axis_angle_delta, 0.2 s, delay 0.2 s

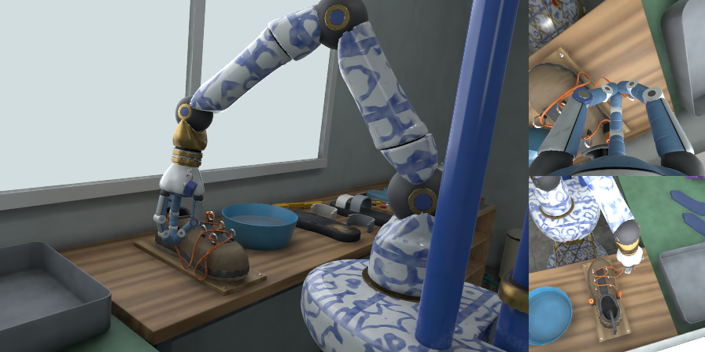R 441 254 111, -2 16 -99, 85 53 6, 1, tips 0 -6 146, 9 4 146, -9 4 146. Base. Camera -271 763 431, 67 -72 -20, -71 -69 9

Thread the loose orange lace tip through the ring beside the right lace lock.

position: 1.5 -2.5 2.8; rotation: 0.28 0.35 -0.89 43.6; gripper: 0.1; thumb: 0.0 0.4 -0.2; index: -0.7 -0.3 -0.4; middle: 0.7 -0.3 -0.4
base: 0.0 0.0 0.0
